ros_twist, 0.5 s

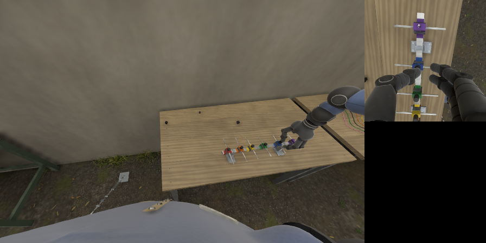R 616 -578 157, 1 0 -100, -96 -30 -1, 20, tips 0 -22 176, 15 21 178, -15 21 178. Base. Camera 131 2 831, 63 10 -77, 16 -99 -1

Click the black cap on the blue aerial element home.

twist: {linear: {x: -0.001, y: 0.000, z: -0.019}, angular: {x: 0.00, y: 0.00, z: 0.00}}
gripper: {position: 0.021}
thumb: {thumb_x: 0.000, thumb_y: 0.001, thumb_z: 0.002}
index: {index_x: 0.000, index_y: 0.000, index_z: 0.000}
middle: {middle_x: 0.000, middle_y: 0.000, middle_z: 0.000}
cmd_vel: {linear: {x: 0.000, y: 0.000}, angular: {z: 0.000}}
